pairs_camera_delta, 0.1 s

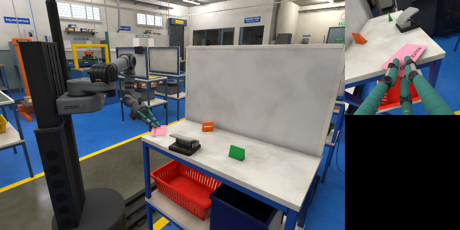R -92 65 1132, 62 55 -55, -53 -22 -82, 17. Base. Camera 814, -1 -95 -32

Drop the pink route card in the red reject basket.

position x=-3 y=-7 z=+5 rotation rx=+1.7 ry=-0.9 rz=+1.3 grip=-9 | base forward=+0 left=+0 turn_left=+0.0
